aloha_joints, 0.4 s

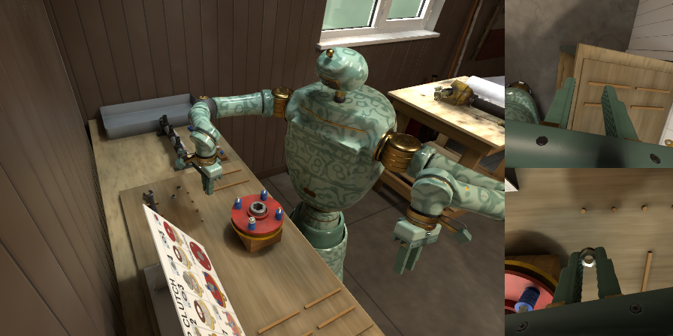R joints 97 39 -78 97 132 -124 -71, 523 -189 156, 0 0 -100, -14 -99 0, 16. L joints 97 89 -66 132 126 -121 -27, 400 413 220, 30 15 -94, 91 -35 24, 32. Torso joints 266. Base. Camera 988 414 832, -60 -52 -61, -69 72 5
[1.685, 1.555, -1.147, 2.296, 2.203, -2.113, -0.476, 0.29, 1.693, 0.677, -1.359, 1.696, 2.300, -2.168, -1.235, 0.15, 0.266, 0.000, 0.000, 0.000]

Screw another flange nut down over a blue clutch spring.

[1.685, 1.556, -1.146, 2.296, 2.202, -2.112, -0.478, 0.29, 1.773, 0.462, -1.342, 1.745, 2.447, -2.253, -1.400, 0.06, 0.266, 0.000, 0.000, 0.000]
